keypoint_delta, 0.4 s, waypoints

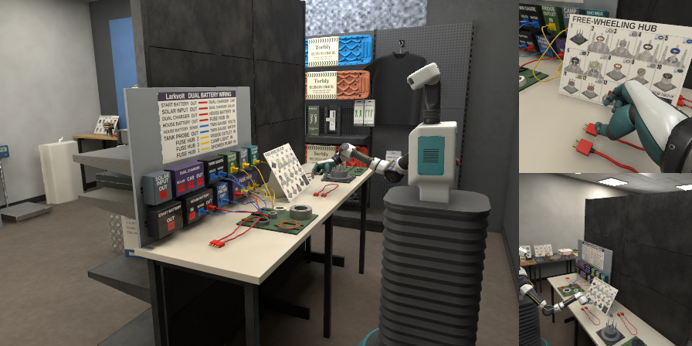R 324 502 2132, -39 81 -43, -89 -21 41, 24, tips 15 20 124, 15 74 125, 6 43 74, -10 40 66, -21 39 59. Base. Camera 1453, 0 21 98, 100 2 0

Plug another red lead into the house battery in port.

R547529537525469452516487459t500500500i500500500m500500500r500500500l500500500 B500500500
